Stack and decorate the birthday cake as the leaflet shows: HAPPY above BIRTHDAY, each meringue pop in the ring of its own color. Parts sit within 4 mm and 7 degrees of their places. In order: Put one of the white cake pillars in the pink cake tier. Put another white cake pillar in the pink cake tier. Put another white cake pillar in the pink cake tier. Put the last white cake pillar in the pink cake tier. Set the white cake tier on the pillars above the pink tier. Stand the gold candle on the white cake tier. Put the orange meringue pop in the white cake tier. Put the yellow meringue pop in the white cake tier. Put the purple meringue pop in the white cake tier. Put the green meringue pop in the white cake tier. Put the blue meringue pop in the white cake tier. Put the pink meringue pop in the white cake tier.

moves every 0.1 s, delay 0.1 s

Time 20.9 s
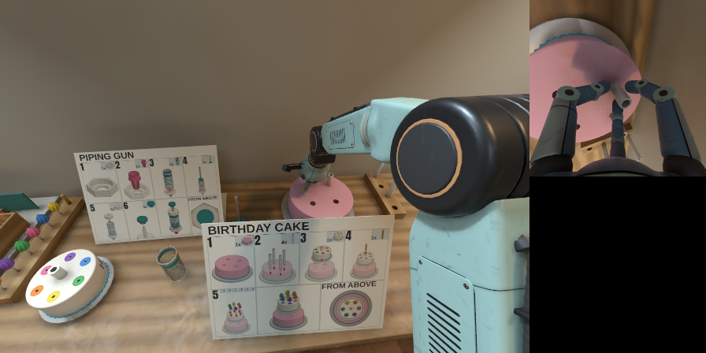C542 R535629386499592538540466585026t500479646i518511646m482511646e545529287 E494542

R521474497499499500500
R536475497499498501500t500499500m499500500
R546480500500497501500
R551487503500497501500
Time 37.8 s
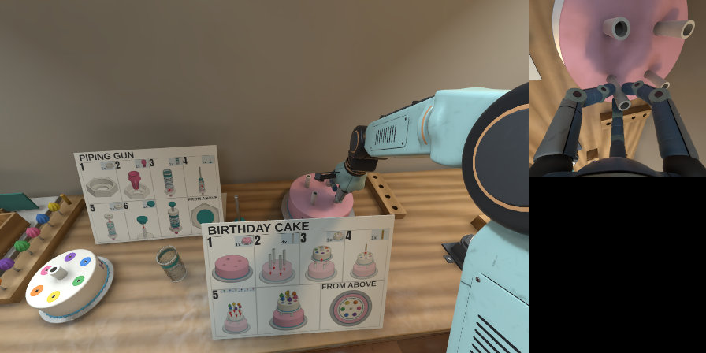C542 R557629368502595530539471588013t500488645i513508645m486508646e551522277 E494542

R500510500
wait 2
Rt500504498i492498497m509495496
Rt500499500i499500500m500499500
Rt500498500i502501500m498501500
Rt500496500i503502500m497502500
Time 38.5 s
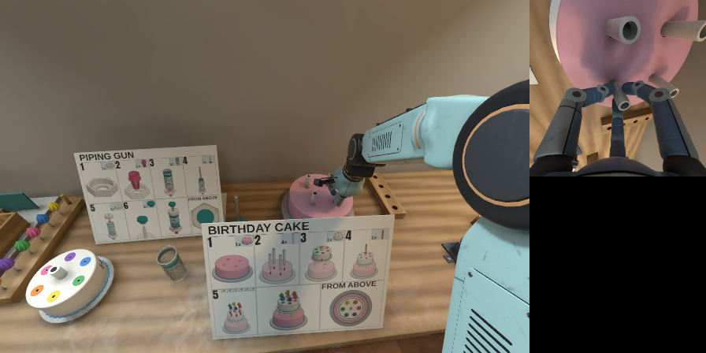C542 R557631368502595531539471588016t500486646i514508646m484509647e551522278 E494542

Rt500496500i504502500m497502500
Ri503502500m497502500
Rt500496500i502501500m499501500
Rt500496501
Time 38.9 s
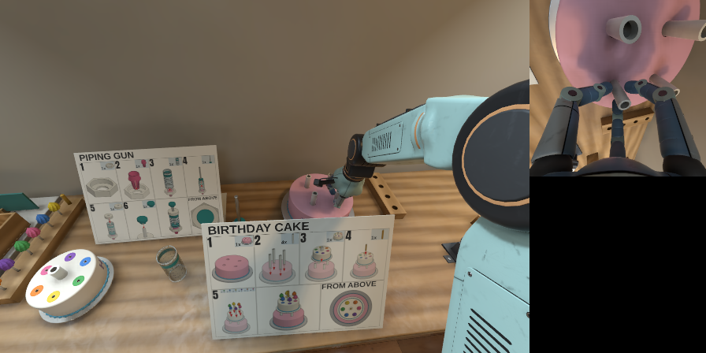C542 R557631368502595531539471588024t500482646i517510646m481510647e551523278 E494542

R500495500i501500501
R500488500
R501480499t500499500m499500500
R503473499i501500500
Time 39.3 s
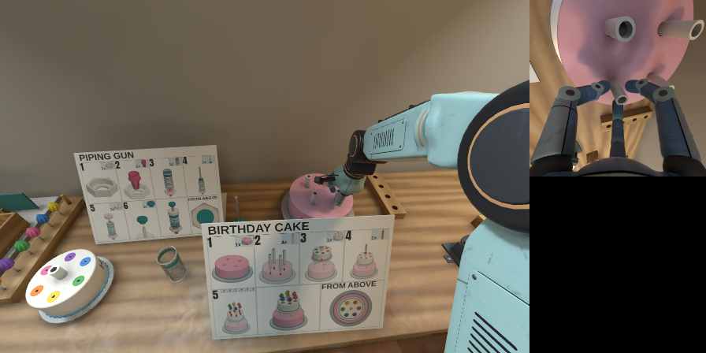C542 R557626368502595531539471587026t500479646i519511647m481511647e551521276 E494542

R502472499
R499477500
R497485501
hold
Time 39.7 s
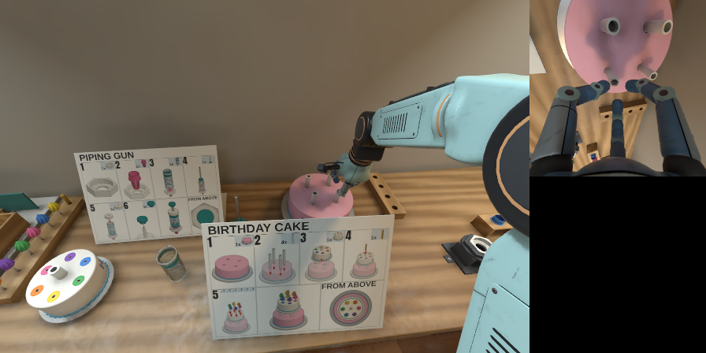C542 R557616368502595531539471587028t500478646i519511647m481511647e551519272 E494542

R499499501
hold
hold
B500502500
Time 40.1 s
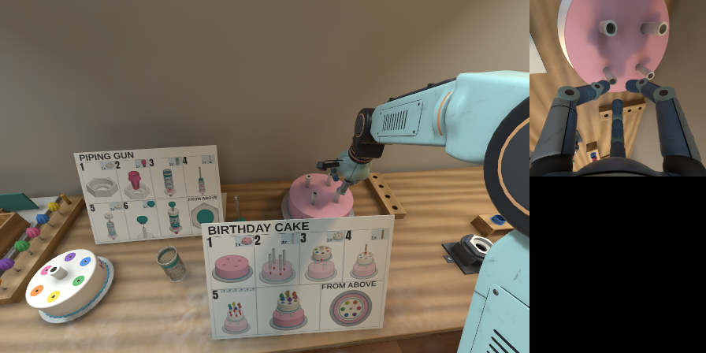C542 R557616368502595531539471588028t500478646i519511647m481511647e551519272 E494542

B499506500
B499512501
B500518501
B500524501
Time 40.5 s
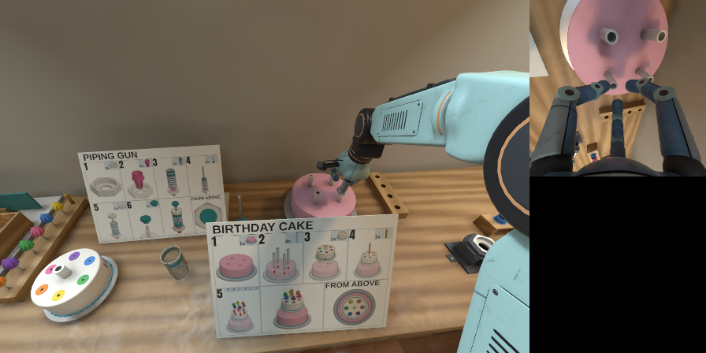C542 R557616368502595531539471588028t500478646i519511647m481511647e550519272 E494542

B500529501
B500532502
B500534502
B500534502
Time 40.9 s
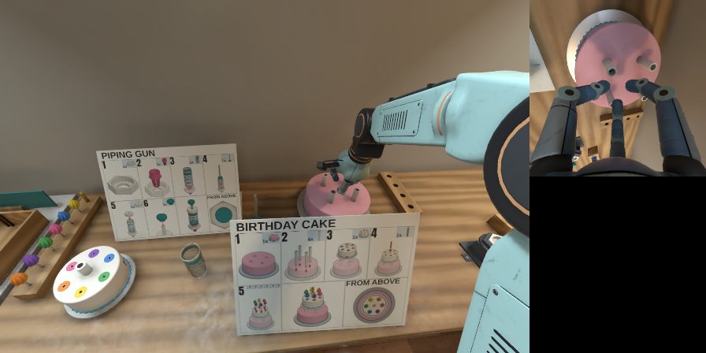C542 R557616368502595531539471588028t500478646i519511647m481511647e550519272 E494542

B500534502
B500532502
B500529501
B500526501
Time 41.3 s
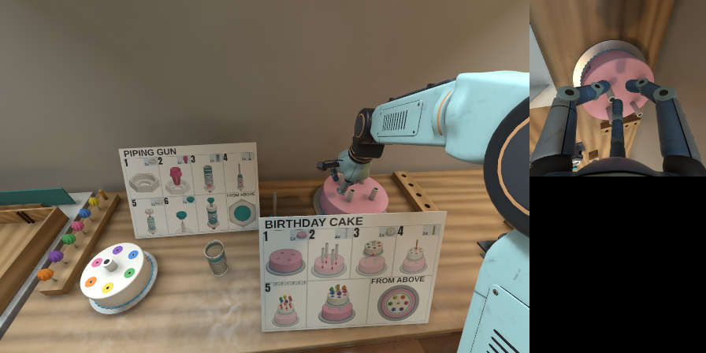C542 R557616368502595531539471588028t500478646i519511647m481511647e551519272 E494542

B500521501
B500516501
B500509500
hold
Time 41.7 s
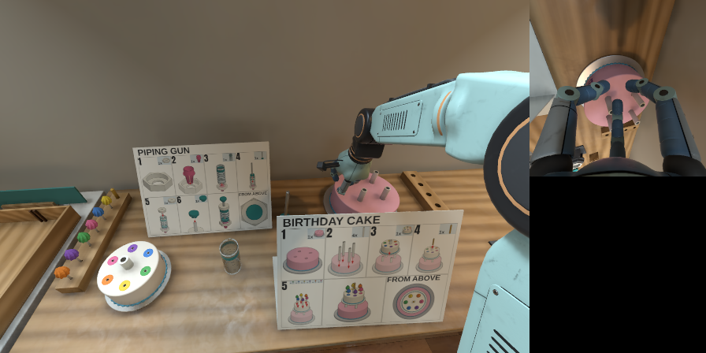C542 R557616368502595531539471587028t500478646i519511647m481511647e551519272 E494542

hold
hold
hold
hold
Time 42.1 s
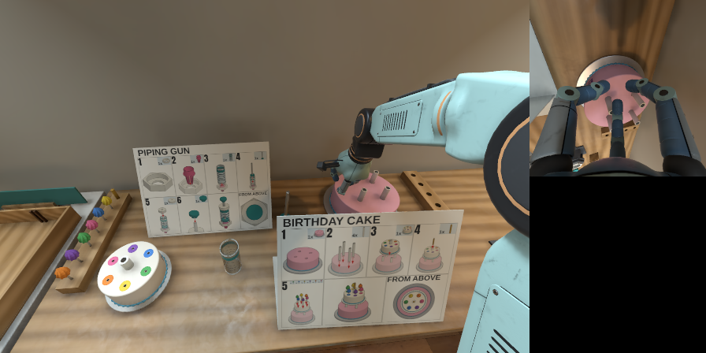C542 R557616368502595531539471588028t500478646i519511647m481511647e551519272 E494542

hold
R486499497500497499500
R471498494499494498500t500499500i501501500m500501500
R459497492498489497500
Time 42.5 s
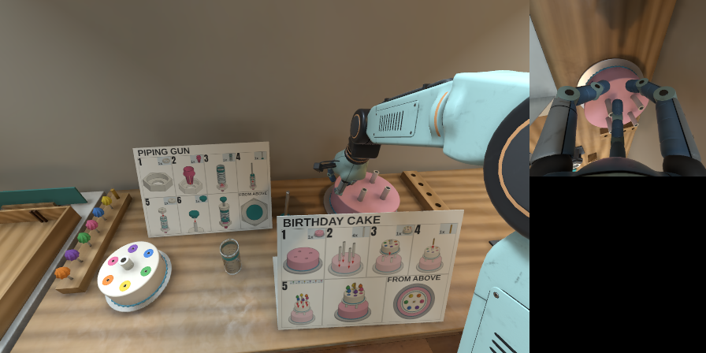C542 R551616367502595530534471589028t500478646i519511647m481511647e549518270 E494542

R452497490498485496500t500499500m499501500
R453497489498483496500t500499500
R456498490497482496500t500499500
R459499491497482496500
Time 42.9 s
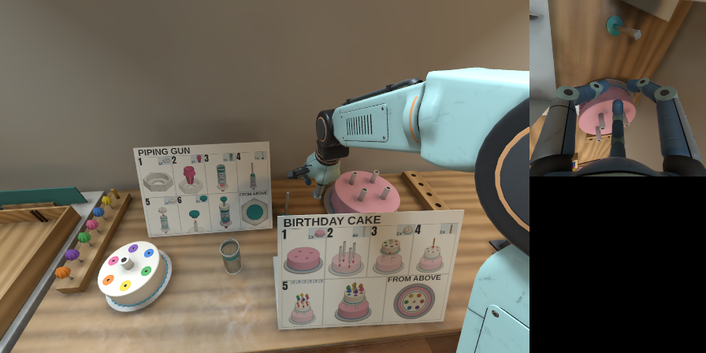C542 R531614362501596528510472596030t500477646i520511647m480512647e545518269 E494542

R461499491497482496500t500499500i501501500m499500500
R462499491498482496500
R463499490498482497500t500499500m499501500
R463499490497482497500
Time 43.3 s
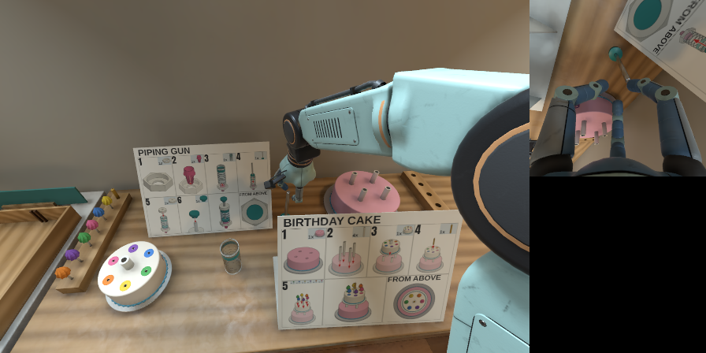C542 R514614358500597525482476595032t500476646i521512647m479512647e541518269 E494542

R463499490497482497500t500499500i501500500
R462500491498481497500
R462501490498481497500t500499500m499500500
R461501489497482497500
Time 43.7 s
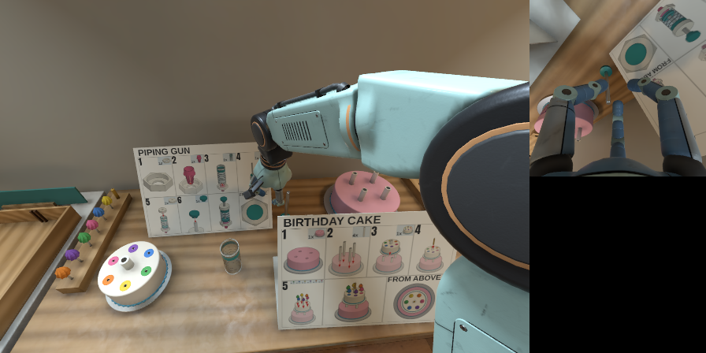C542 R498614354499598521454481587034t500475646i522512647m479513647e536520270 E494542

R461501488497482497500
R459502488497482497500
R458502487498482497500t500499500i501501500
R458503486498482498500
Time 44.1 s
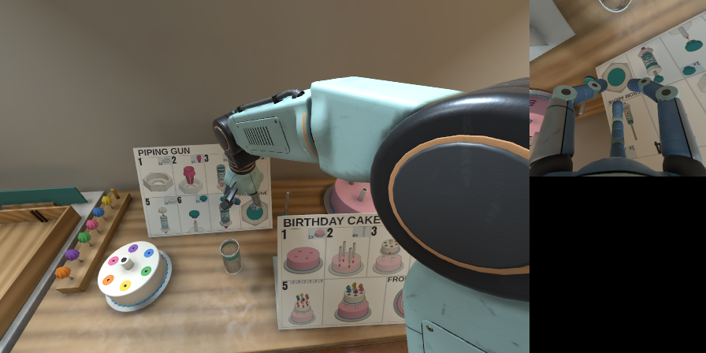C542 R481615348500599517432487572035t500474646i522512647m478513647e529522273 E494542

R457503485497481498500
R458503484497481498500
R458504484497482498500m499501500
R457504483497482498500
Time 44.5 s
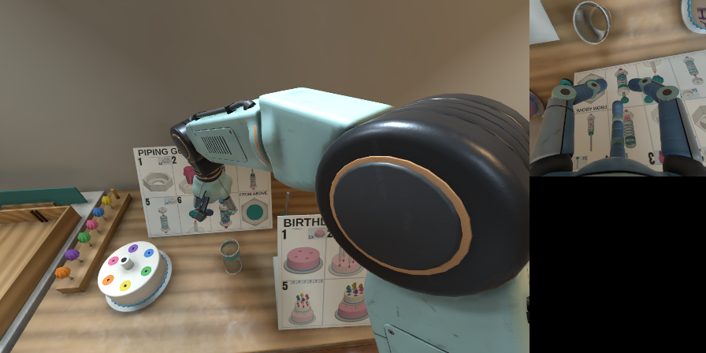C542 R462616341499599513414493551036t500474646i523513647m478513647e520526275 E494542

R456504482497482498500
R456504480497482499500
R457504480497481499500
R458504480497482499500
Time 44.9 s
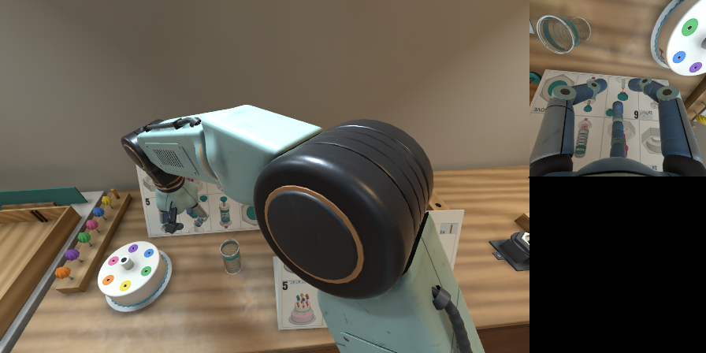C542 R443617333499600508403497525037t500474646i523513647m477513647e509533276 E494542

R457505479497482499500
R458506478497482499500
R458506477497481500500i501500500
R458507477497481500500
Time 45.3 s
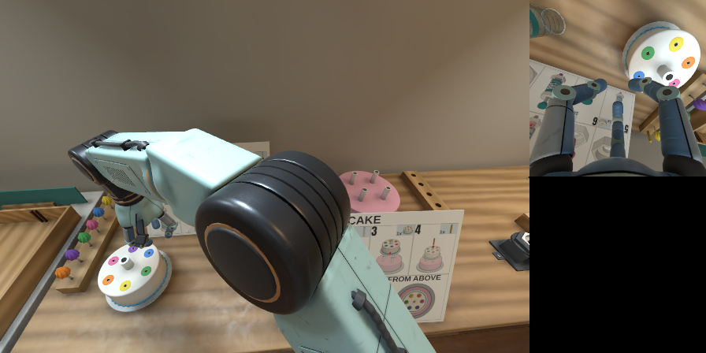C542 R425620323500600504400500498037t500474646i523513647m477513647e497541276 E494542

R459508478497482500500
R467509482498486500500
R475510486498489500500
R486507492
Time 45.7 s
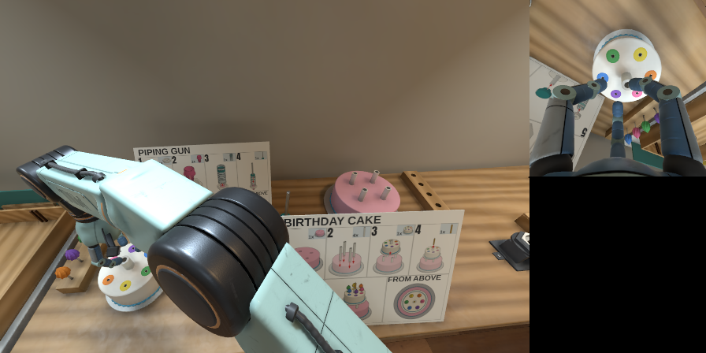C542 R410623315500600500403500475037t500474646i524513647m477513647e486552275 E494542

hold
R500499500500500501500
hold
R500501500
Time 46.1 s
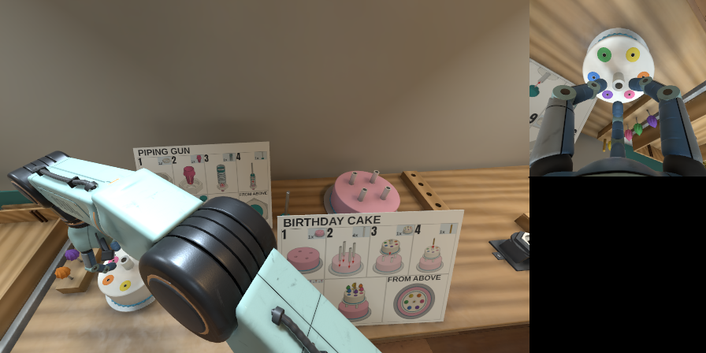C542 R409624314500600500403500474037t500474646i524513647m477513647e485552274 E494542

R499509501
R497516501500499500500
R497519501
R498519501
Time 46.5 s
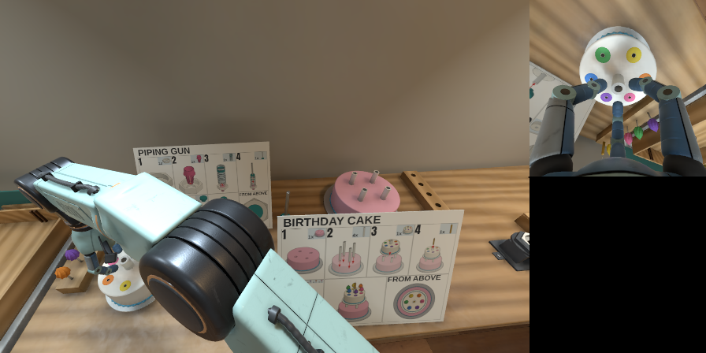C542 R408630314500600499404500473037t500474646i524513647m477513647e484555275 E494542

R500516500
R500514500
R500509500
hold
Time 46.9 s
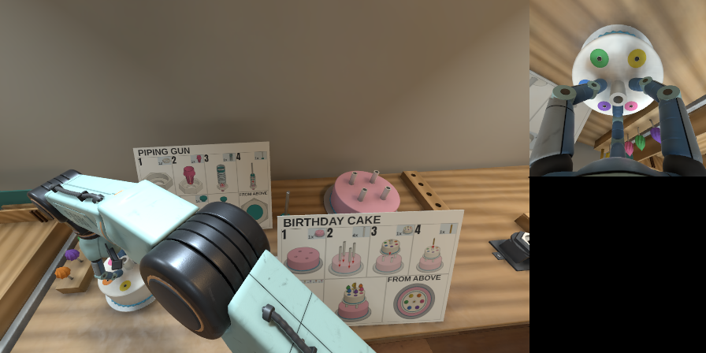C542 R408635314500600499404500473037t500474646i524513647m477513647e483556276 E494542

hold
hold
R500500499t500502500i496498499m503498499
Rt500506498i492496497m508495497
R500500499500501500500t500505500i495498500m504497500
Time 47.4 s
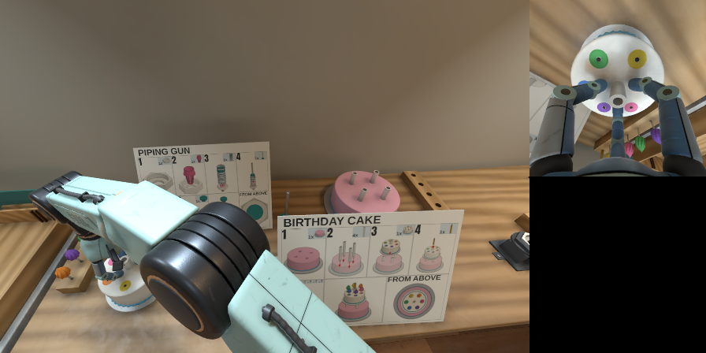C542 R408636314500600500404499473031t500476646i520511646m480512646e483556276 E494542

R500500500i497499501m503498501
Rt500502501i498499501m502499501
Rt500504500i496498500m504498500
Rt500504500i496497500m504498500
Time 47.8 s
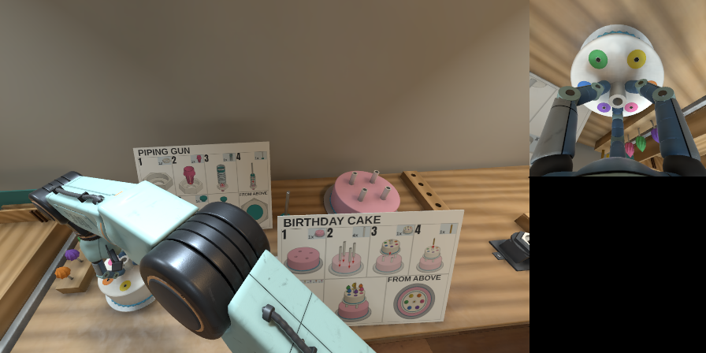C542 R408636314500600500403499474022t500480646i517510647m484509646e483556276 E494542

Rt500504500i499499500m504498500
Rt500503499i496497498m504498498
Rt500507496i489494494m510494494
Rt500512493i484490490m516491490
Rt500512494i484491491m515491491
R500499500
R500497500
R500496500
R500494500
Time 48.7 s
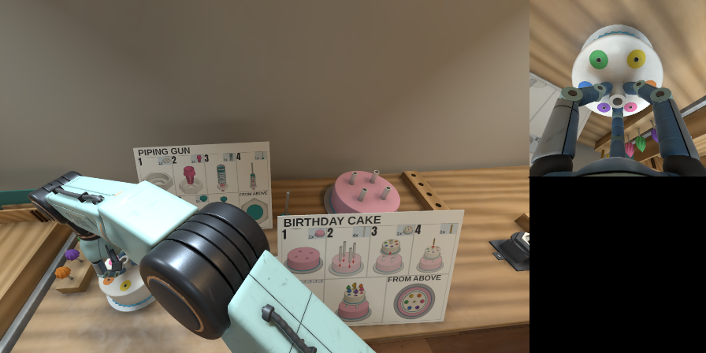C542 R408635314500600499403500474017t500483646i514509646m486508646e484556276 E494542

R500492500
R500492500
R500494500i487491492m513492492
hold
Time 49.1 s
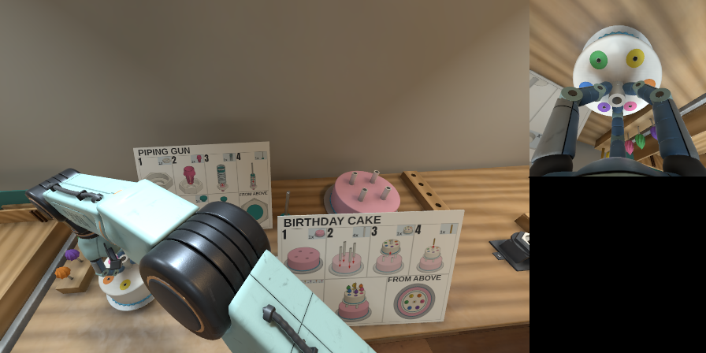C542 R408634314500600499403500474016t500482646i513509646m487508645e484556275 E494542

R500494500
hold
hold
hold
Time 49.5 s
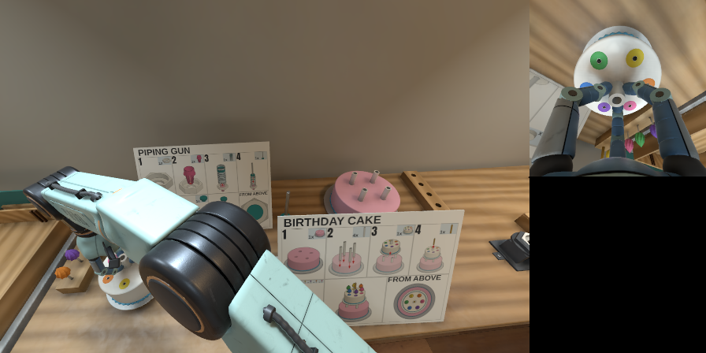C542 R407633314500600499403499474016t500483646i513509646m487508645e484555275 E494542

Ri488490492
R501494500t500511495i489490493m512493493
R501488500
R503479501500501500500t500510495i489492493m510493494
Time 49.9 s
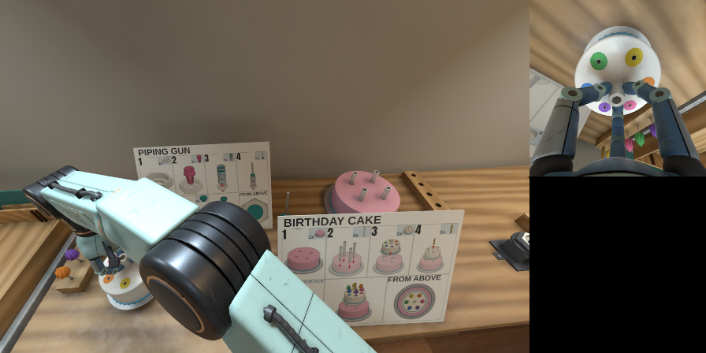C542 R408631314500600499403500474016t500482646i514507646m488508645e484555275 E494542

R507472504500504500500
R515467509500509500500i489493494m508493495
R522467514500514500500
R527468518500517500500
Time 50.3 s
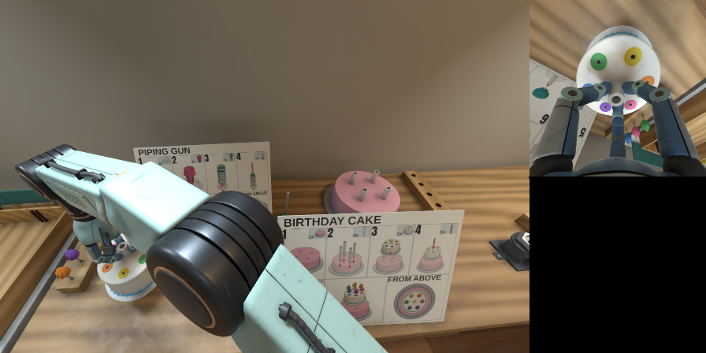C542 R413619318499600500401499487016t500482646i514507646m488508645e489549276 E494542

R530471519500518500500
R532474519500519500500
R532476519500519499500
R532478518500518499500
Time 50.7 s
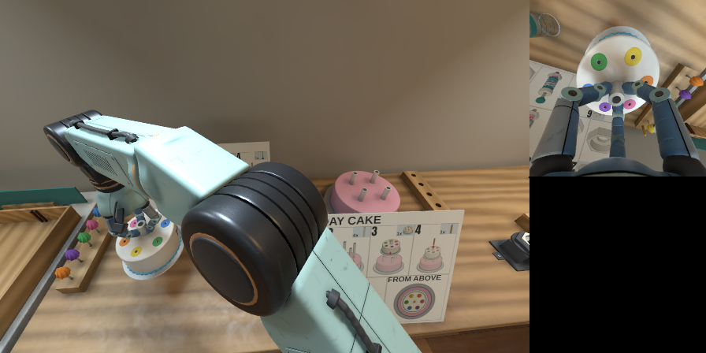C542 R427608326499600500401499515016t500482646i514507646m488507645e498541277 E494542

R532479518500518500500
R533481517500518500500i491493494m507493495
R533481517500519500500
R534481517500519499500
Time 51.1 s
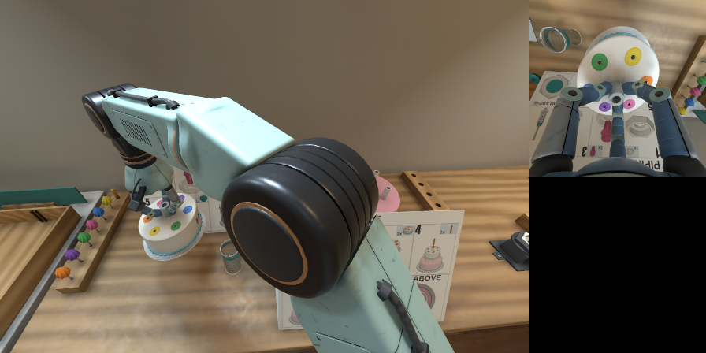C542 R441601334499600500409499542015t500482646i513507645m487507645e508535278 E494542

R535482517500519499500
R536483517500518500500
R538483516500518500500
R539483515500519500500
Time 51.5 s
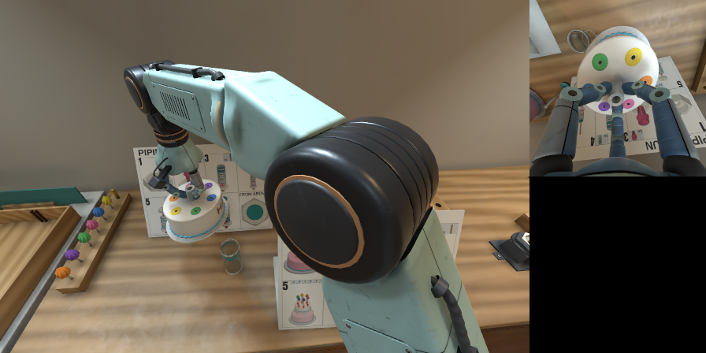C542 R456594341499600500424499565015t500482646i513507645m487507645e517530278 E494542

R539484514500519499500
R541485514500519499500
R541486513500518500500
R542486512500519500500
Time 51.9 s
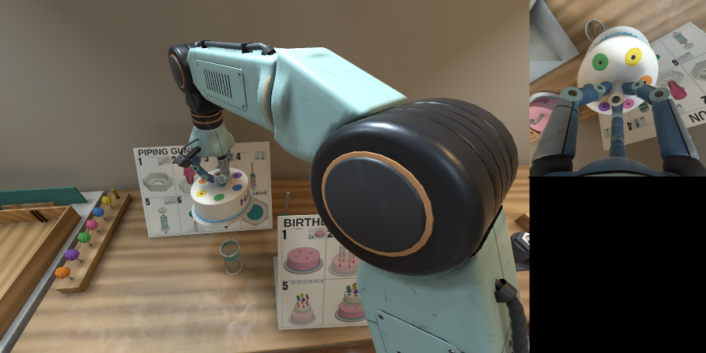C542 R474589348499600500446499584015t500482646i513507645m487507645e525526277 E494542

R542487511500519499500
R541488510500518499500
R541489509500518500500i492492495m507493495
R542491508500519500500
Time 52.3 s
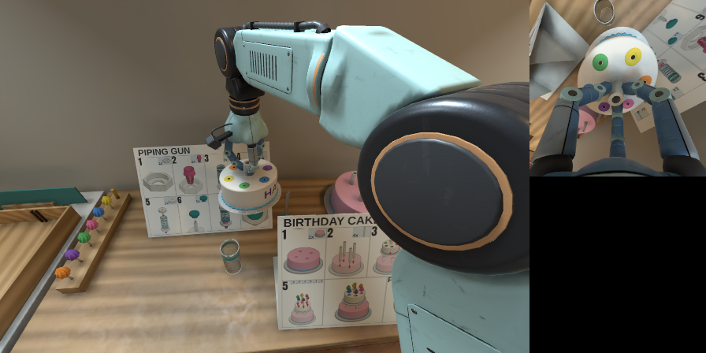C542 R492584352499600500471499596015t500482646i513507645m487507645e533523276 E494542

R542492508500519499500
R541493507500518499500
R540494506500518500500
R540496505500519500500
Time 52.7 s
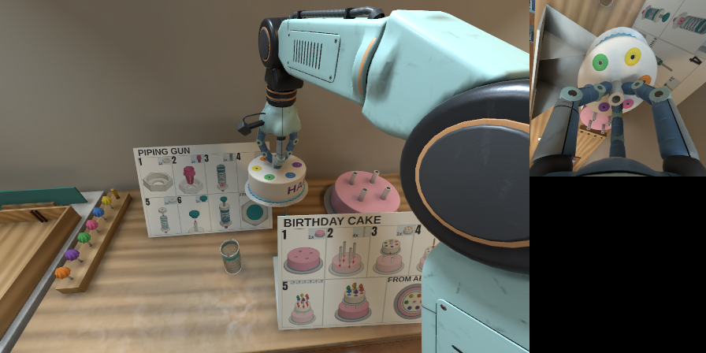C542 R510582356499600501500499600015t500482646i513507645m487506645e539521274 E494542

R539497504500519499500
R538497503500518499500
R538498503500518499500t500511494i493493495m506493496
R538499503500519500500
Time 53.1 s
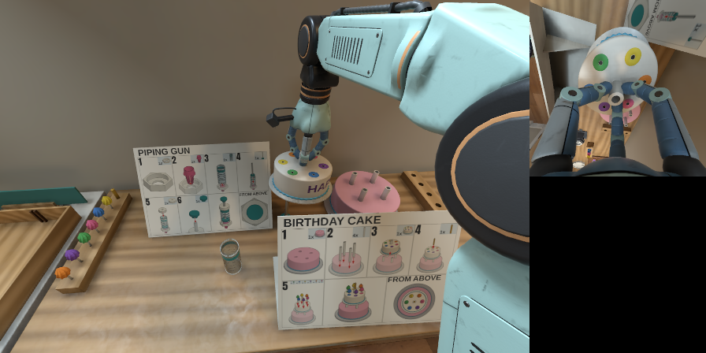C542 R527582358499600501528499596015t500482646i513507645m487506645e544520272 E494542

R537500502500519500500
R538502502500518499500
R539503502500518499500
R541505502500519500500
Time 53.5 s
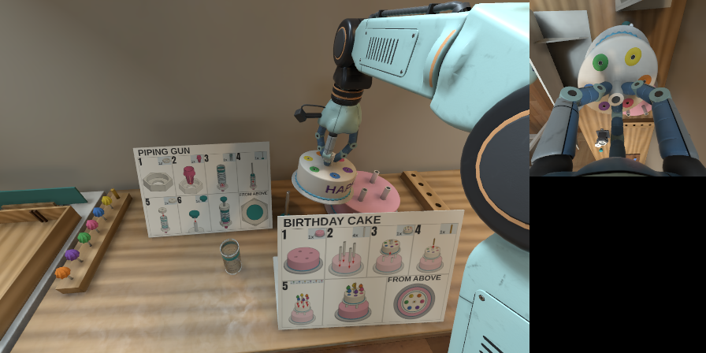C542 R543584359500600501553500585015t500482646i513507645m487506645e548519272 E494542

R543507503500519500500
R545509503500518499500
R546511504500516499500
R544513505500514499500
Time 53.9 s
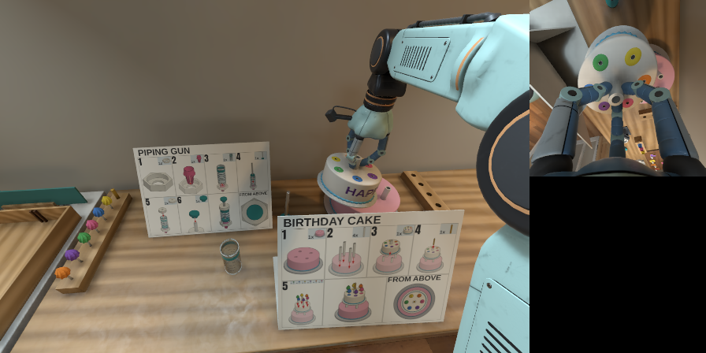C542 R562589361500600501574500567015t500482646i513507645m487506645e553520274 E494542

R539515506500510500500
R532513505500506500500
R525511505500503499500
R515506503
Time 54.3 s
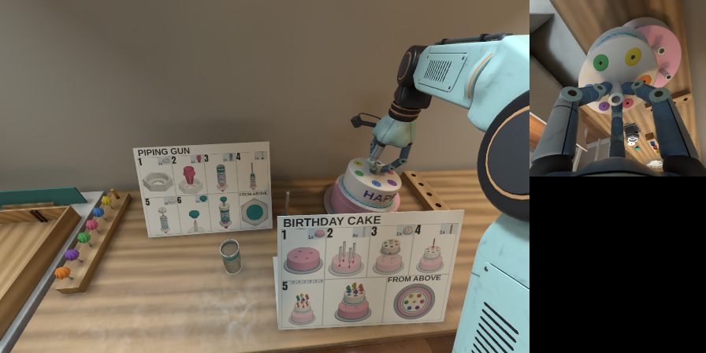C542 R577596363500600500581500559015t500482645i513507645m487506645e557524279 E494542

R506501501
hold
hold
hold
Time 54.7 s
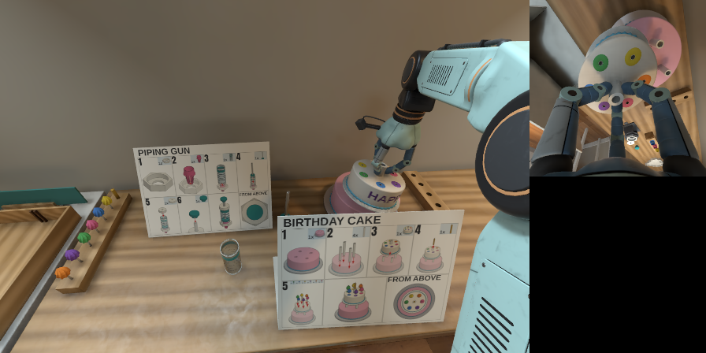C542 R579597364500600500581499559015t500483645i513507645m487506645e558524280 E494542

hold
R504497506500501500500
R509498512
R513499516500502500500t500511495i494493496m505493497
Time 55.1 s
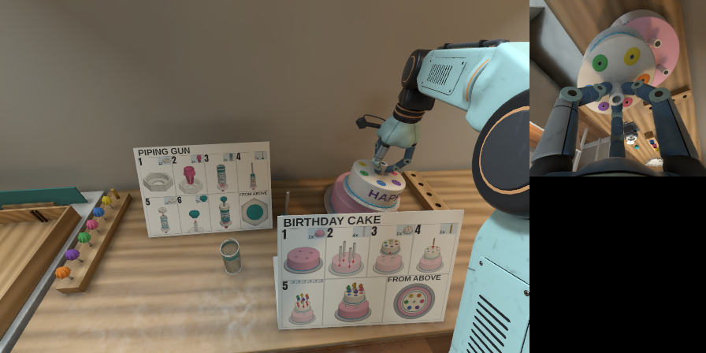C542 R580596366500600500582500558015t500483645i513507645m487506645e559526283 E494542

R515499519501503499500
R516500520
R515501519501502499500m506493496
R511505513
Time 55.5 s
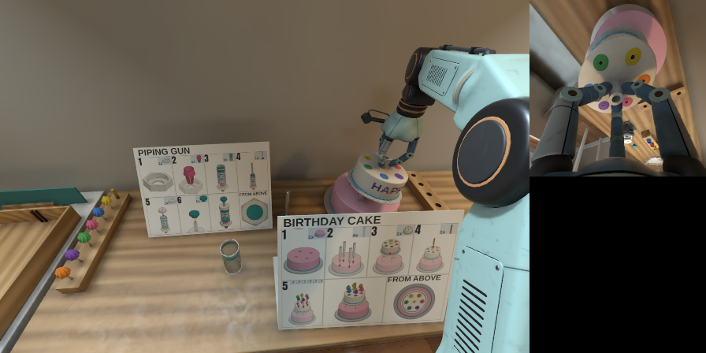C542 R587597375501600501584498555015t500483646i513507645m487506646e563533291 E494542

R505508507
R502507502
R500507500t500509496i496495497m505495497
Rt500503499i498498499m502498499
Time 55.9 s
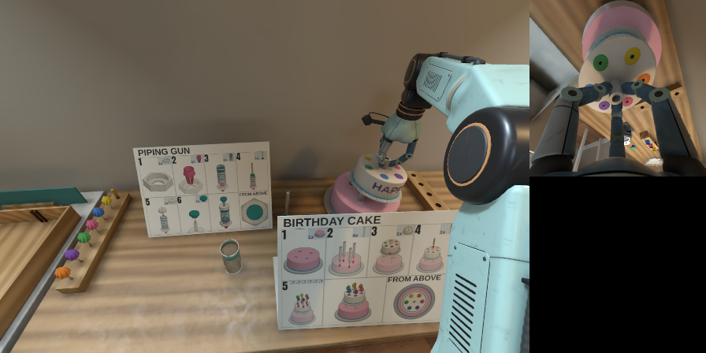C542 R589601377502600501584498555015t500483646i513507645m487506646e564535293 E494542

R500501500t500499500i501501500m499501500
R500501500t500497500i503502500m497502500
Rt500496500i504502500m496502500
hold
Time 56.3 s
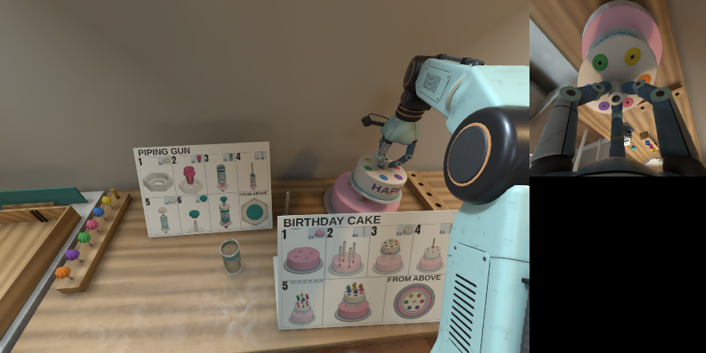C542 R589602377502600502584498555021t500479646i516509645m484508646e564535293 E494542

Ri503501500m496502500
Ri503502500m497503500
Ri502502501
Rt500499501i502502501m499502501
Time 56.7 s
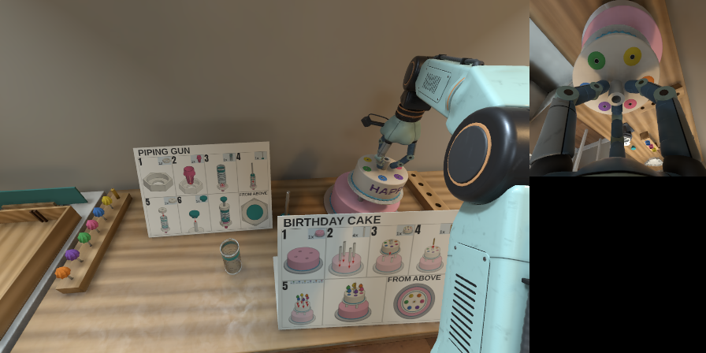C542 R589602377502600502584498555028t500478646i519511646m481511646e564535293 E494542

Rm499501501
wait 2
R499502499
R499503499t500506500i496498501m505498500
R499502499
Rt500506500i496498500m505497500
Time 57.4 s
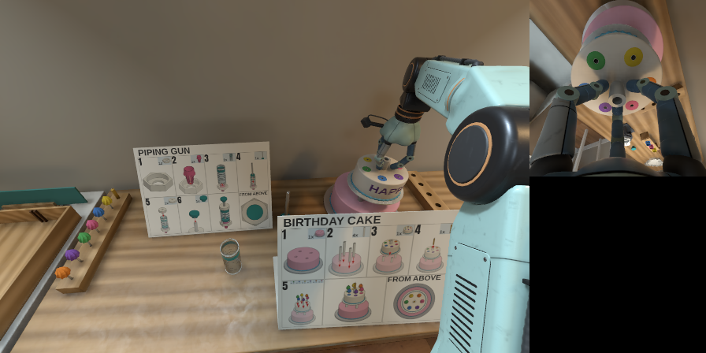C542 R588602377502600502584498555026t500480647i519511647m482511647e564534293 E494542

Rt500501500i494497500m505497500
Rt500500499i499499499m505497499
Rt500505498i495497498m504498498
Rt500510496i491495495m508496495
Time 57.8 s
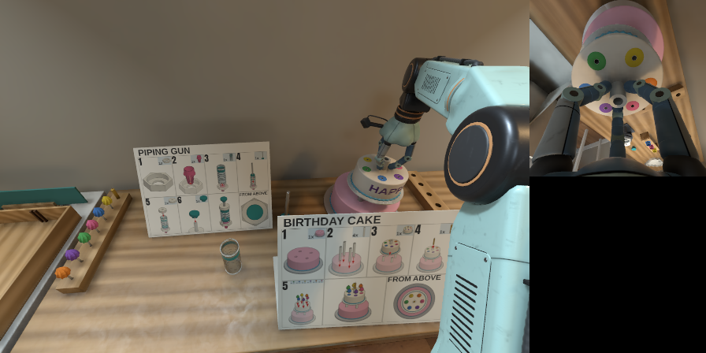C542 R588603376502600502584498555020t500482647i516509647m485509647e563534293 E494542

Rt500512496i488493494m510494494
Rt500510496
R501499500i488492494
R501498500m511493494
R500497500
R500495500t500510495i488492493
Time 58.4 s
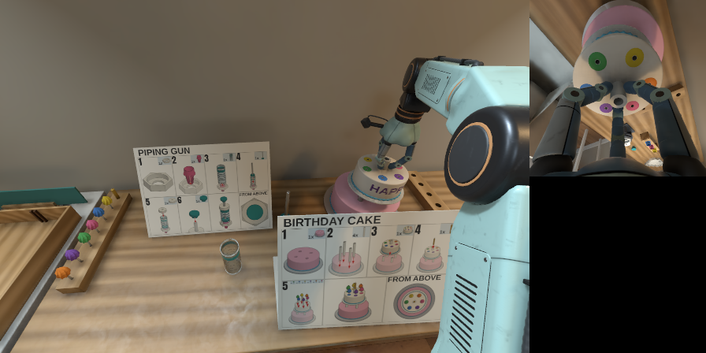C542 R588602376502600501584498555018t500483647i515509647m486509646e564534293 E494542

R500491500t500511495
R500489501m511493494
R500489505i489492493
R499491509500501500500
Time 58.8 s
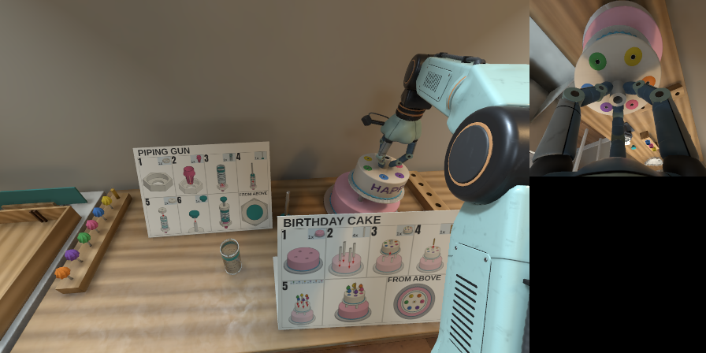C542 R588600377502600502584498555017t500483647i514509647m487508646e564535293 E494542

R499494511
R499497510
R499498506
hold
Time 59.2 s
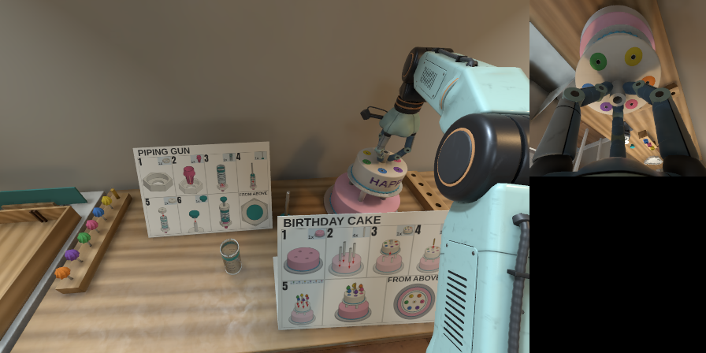C542 R588598381502600501584498554016t500483647i514509646m487508646e565539297 E494542

hold
hold
R501499500500501501500i490491494m510492494
R501500500500502502500
